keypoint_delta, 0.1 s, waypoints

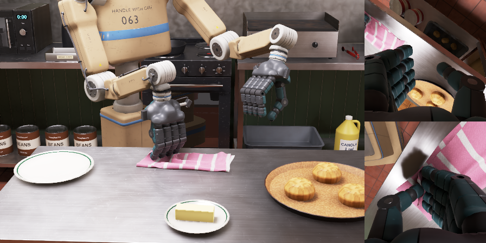R -68 664 1567, 1 100 -1, 56 -1 -83, 0, tips 0 -17 180, 43 3 183, 14 3 183, -14 3 183, -43 3 183. L 277 559 1654, -27 91 -33, 83 39 40, 50, tips 0 40 180, 43 -36 183, 14 -36 183, -14 -36 183, -43 -36 183. Camera 1592, 0 34 94, 100 1 0

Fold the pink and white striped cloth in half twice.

R499501502497501503502501496t500522490i500490496m500490495r500490495l500490496 L500500500497498498505502501t500500500i500500500m500500500r500500500l500500500
